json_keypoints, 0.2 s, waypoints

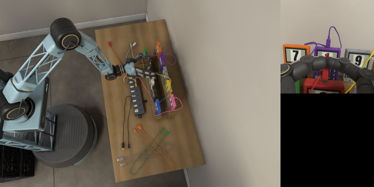R 840 300 221, 98 17 14, 17 -99 2, 0, tips 0 -13 159, 30 108 169, 0 6 161, -30 108 169. Base. Camera 737 -374 1420, 2 35 -94, 100 -6 0
{"arm": {"points": [723.3, 279.4, 204.4, 838.6, 309.9, 220.4, 842.1, 290.2, 220.9], "thumb": [0.0, -12.9, 158.6], "index": [30.3, 107.9, 169.1], "middle": [0.0, 5.9, 161.0], "ring": [-30.3, 108.0, 168.8]}, "base": [0.0, 0.0, 0.000]}

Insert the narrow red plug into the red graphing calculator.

{"arm": {"points": [716.8, 275.6, 203.8, 832.1, 306.5, 219.7, 835.6, 285.9, 220.2], "thumb": [0.0, -9.3, 156.3], "index": [30.3, 105.4, 170.6], "middle": [0.0, -1.5, 156.0], "ring": [-30.3, 105.0, 170.8]}, "base": [-0.2, 0.0, -0.001]}
